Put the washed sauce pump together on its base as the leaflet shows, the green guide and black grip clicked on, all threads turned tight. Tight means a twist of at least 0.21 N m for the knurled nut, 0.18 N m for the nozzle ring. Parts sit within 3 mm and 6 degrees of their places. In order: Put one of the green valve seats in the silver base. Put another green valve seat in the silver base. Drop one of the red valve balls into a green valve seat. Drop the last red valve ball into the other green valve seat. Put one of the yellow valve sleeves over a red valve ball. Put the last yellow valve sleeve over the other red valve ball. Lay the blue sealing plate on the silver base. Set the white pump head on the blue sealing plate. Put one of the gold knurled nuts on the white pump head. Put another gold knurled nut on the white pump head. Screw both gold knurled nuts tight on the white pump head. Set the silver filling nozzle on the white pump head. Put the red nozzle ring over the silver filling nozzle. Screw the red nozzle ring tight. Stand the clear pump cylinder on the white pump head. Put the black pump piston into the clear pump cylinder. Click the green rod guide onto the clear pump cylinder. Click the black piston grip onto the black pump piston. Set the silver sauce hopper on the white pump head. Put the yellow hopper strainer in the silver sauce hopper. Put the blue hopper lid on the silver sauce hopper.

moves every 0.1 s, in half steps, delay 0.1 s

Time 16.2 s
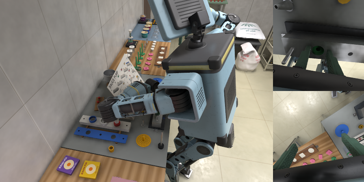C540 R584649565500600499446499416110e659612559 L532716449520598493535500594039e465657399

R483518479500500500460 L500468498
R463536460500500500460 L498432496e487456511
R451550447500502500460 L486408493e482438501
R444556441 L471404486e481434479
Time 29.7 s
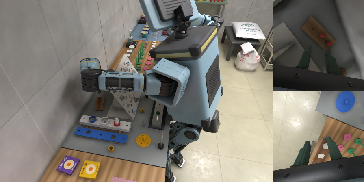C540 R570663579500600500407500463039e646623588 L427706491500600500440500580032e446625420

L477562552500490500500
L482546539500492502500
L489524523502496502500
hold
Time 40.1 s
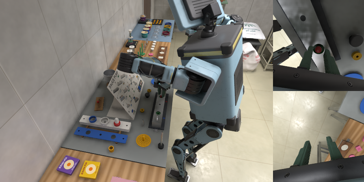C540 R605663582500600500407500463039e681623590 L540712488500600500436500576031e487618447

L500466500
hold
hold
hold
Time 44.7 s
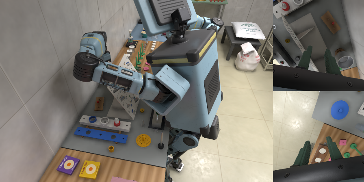C540 R566663568500600500407500463039e641624576 L442657483501600500435501576032e446600406

L407552516
L431584512
L453596511
L476608505e491548513
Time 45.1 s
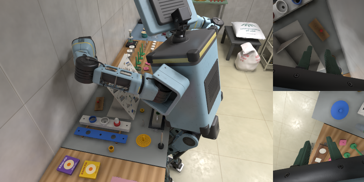C540 R566663568500600500407500463039e641624576 L425669486500600500435501576032e444610412

L492612502e493546510
L500612502e493552510
L500612502e495556510
L500612500e497556514
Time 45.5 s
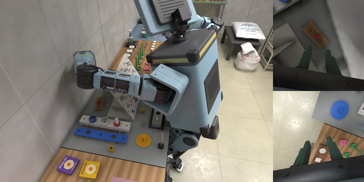C540 R566663568500600500407500463039e641624576 L423690486500600500436500576032e443618413

L500602500e501552514
L500582500e503544514
L500558500e503530510
L500530500
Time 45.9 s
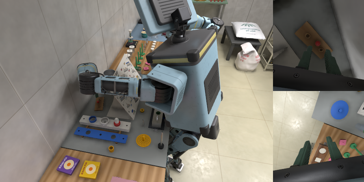C540 R566663568500600500407500463039e641623576 L423713486500600500436500576032e443630417

hold
L500498502
hold
hold
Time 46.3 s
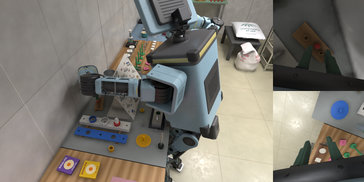C540 R566663568500600500407500463039e641624576 L423715486500600500436500576032e443631417

hold
L504524502
L508548501
L508554501
L502540502
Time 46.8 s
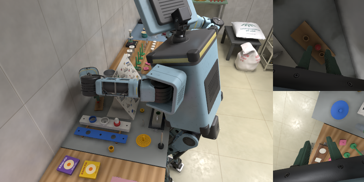C540 R566663568500600500407500463039e641624576 L424722487500600500436500577032e443636419

L500524500
hold
hold
L500498500500500500482
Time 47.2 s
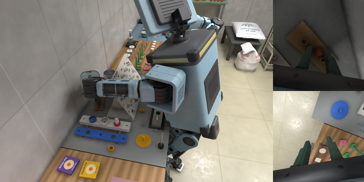C540 R566663568500600500407500463039e641624576 L424726487500600500436500577032e444637420

hold
hold
hold
hold
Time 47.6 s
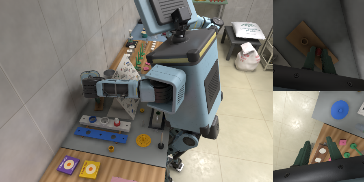C540 R566663568500600500407500463039e641624576 L424726487500600500436500577017e444637419

hold
L500468500
L500434500e493458488
L498408502e493442484
L500400500e495444482
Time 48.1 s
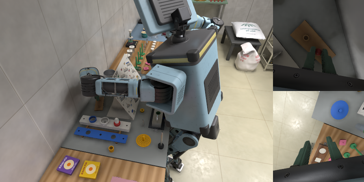C540 R566663568500600500407500463039e641624576 L424717487500600500436500577017e443633418

L500392500e499444480
L502390500e501444484
L500392500e503446486
L502394500500498498500e505448490
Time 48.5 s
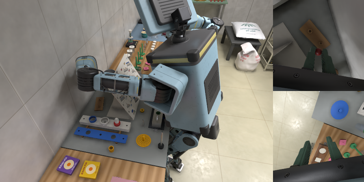C540 R566663568500600500407500463039e641624576 L424694487500600500435500576017e443621414

L504390500e507448490
L510392497e509448487
L530404494e509452485
L550410491e511452479
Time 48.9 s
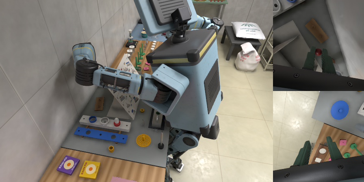C540 R566663568500600500407500463039e641624576 L426671486500600501435500576017e444610411

L573430485e510458475
L591454482500498500500e508468473
L601478480e508472475
L605492481
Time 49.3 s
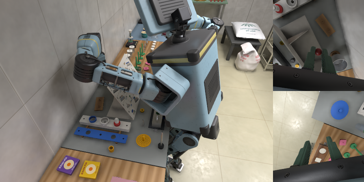C540 R566663568500600500407500463039e641624576 L445657482500600500434499575017e447599405

L605496481
L607504479498498498500
L607504479e508482505
L605512481e509480511
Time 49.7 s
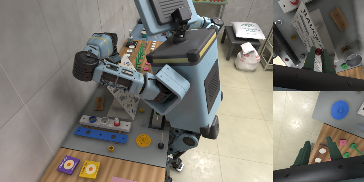C540 R566663568500600500407500463039e641623576 L465657479500600500433500574017e448597403

L599532482e505488518
L587552485500498500500e502500532
L565576490e494516538
L544594493e490534539
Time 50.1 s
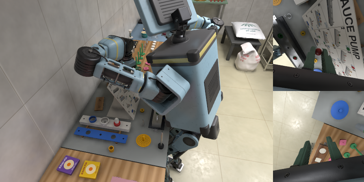C540 R566663568500600500407500463039e641624576 L485665475499600500433499574017e449594407

L522604497e484550535
L508604500500498498500e486554533
L502594500e490550529
L500580500
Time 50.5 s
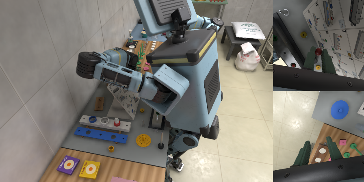C540 R566663568500600500407500463039e641624576 L490690474500600499432501573017e446606417

L500546500
L500516500
hold
hold
B497498504
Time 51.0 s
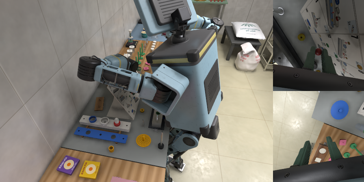C540 R566663568500600500407500463039e641624576 L490696474500600500432500573017e445610419

B487494515
B474488530
B462481544
B453476554
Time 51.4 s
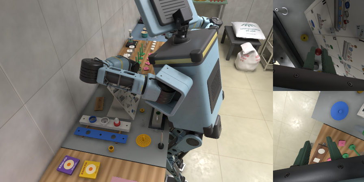C540 R566663567500600500409500457039e641624581 L495696468501600500428501569017e459610408

B448473560
B447472562
B451474558
B458478550
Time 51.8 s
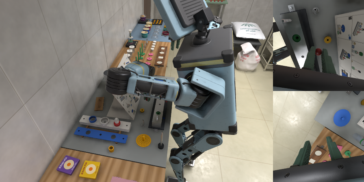C540 R571663564500600500418500442039e642624591 L519696454500600500417500555017e493610388

B469484537
B481490523
hold
hold
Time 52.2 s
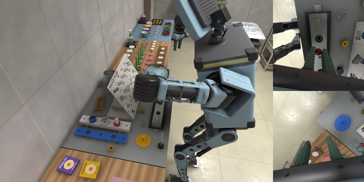C540 R574663563500600500424500435039e642624595 L533695449500600500412500547017e508609382

hold
hold
hold
hold
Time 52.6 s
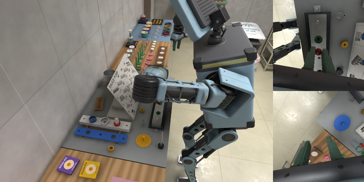C540 R573663563500600500424500434039e641624595 L532696449500600500412500547017e508609382

hold
hold
L500522498
L500544498
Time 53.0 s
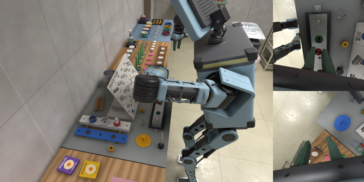C540 R573663563500600500424500434039e641624595 L532696449500600500412500547017e508609382

L500556498
L498558498
L500548498
L500534498
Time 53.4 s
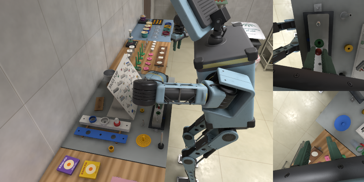C540 R573663563500600500424500434039e641624595 L532708448501600500412501547017e506619384

L500518500500498502500
hold
L500500500500500500500
hold
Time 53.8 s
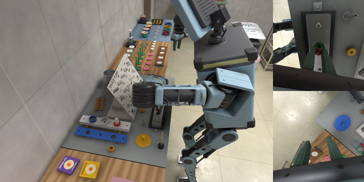C540 R573663563500600500424500434039e641624595 L532711448500600500411500546017e506620384

hold
L498514500
L496526502e499512510
L496530502
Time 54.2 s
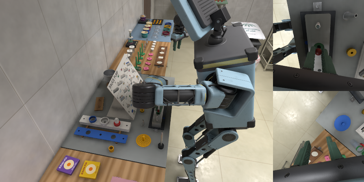C540 R573663563500600500424500434039e641624595 L532714448500600500411500546017e506622385

L498522500
L502514498
hold
hold
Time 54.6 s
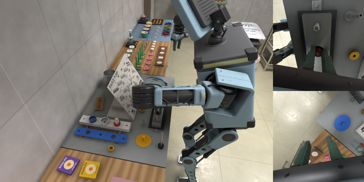C540 R573663563500600500424500434039e641624595 L531717448500600500411500546017e506624386

hold
L500500502500500500511
hold
L500500500
hold
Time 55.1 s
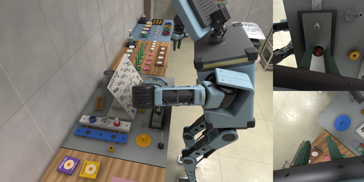C540 R573663563500600500424500434039e641624595 L531717448500600500411500546028e506624386

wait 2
L498470498
L494438496500500500518
L477420483
L460422466e518442439
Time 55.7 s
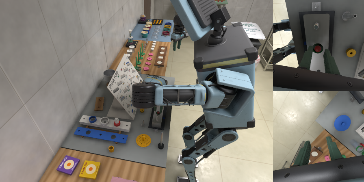C540 R573663563500600500424500434039e641624595 L530709448500600500411500546038e507617381

L439440450e523454422
L428464438
L420482433
L416492433
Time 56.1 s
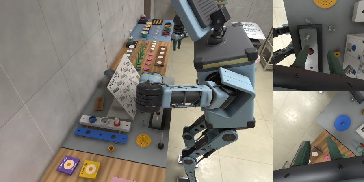C540 R573663563500600500424500434039e641624595 L519698438500600500411500546046e511611368

L416500431
L416502431e525506446
L418502433e521504459
L418500433e520508463
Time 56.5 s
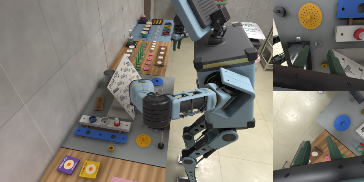C540 R573663563500600500424500434039e641624595 L499697422500600500411500546046e518612352

L418500433e516510471
L416500433e513510477
L418502433e507512486
L418506431e503516490
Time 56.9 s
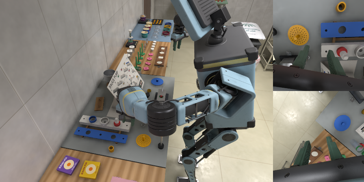C540 R573663563500600500424500434039e641624595 L481697407500600500411500546046e521615346

L418514435e498514500
L424532439e491522509
L439556450e487530515
L454574463
